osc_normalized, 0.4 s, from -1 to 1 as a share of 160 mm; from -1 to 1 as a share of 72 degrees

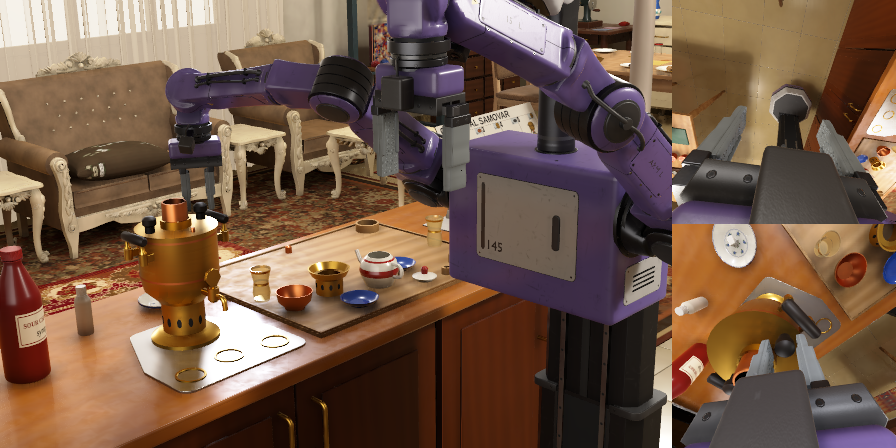R 368 -577 1191, 0 0 -100, -85 53 0, 32. L 561 170 1409, 0 0 -100, 0 -100 0, 94. Base. Camera 1360 911 1684, -64 -71 -29, -74 68 -3

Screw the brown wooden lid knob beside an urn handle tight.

[0.000, 0.002, 0.000, 0.000, 0.000, 0.638, 0.31, 0.000, 0.000, 0.000, 0.000, 0.000, 0.000, -1.00, 0.000, 0.000, 0.000]
